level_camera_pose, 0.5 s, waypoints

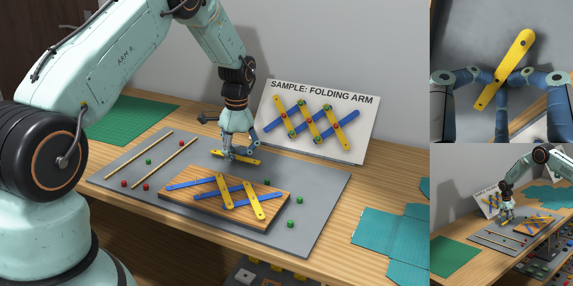R 48 594 1026, -1 100 0, 47 0 88, 21, tips 0 -20 133, 14 9 132, -15 9 132. Base. Camera 618, -1 47 88, 100 1 0
R512649507499600500547500588021t500500500i500500500m500500500 B500500500

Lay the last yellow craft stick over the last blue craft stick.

R505642498499600500496500600007t500504498i499497499m501497498 B501501500
